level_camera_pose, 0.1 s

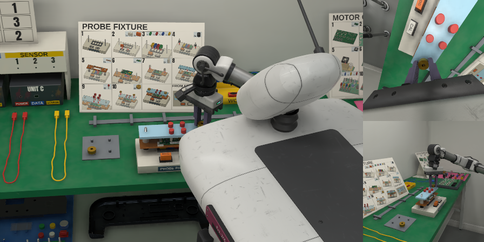R 96 1093 1463, 0 100 0, -73 0 68, 25. Camera 1205, 2 60 80, 100 -3 0
R524773616500600500427500568025

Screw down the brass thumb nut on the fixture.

R524773616500600500455500589022
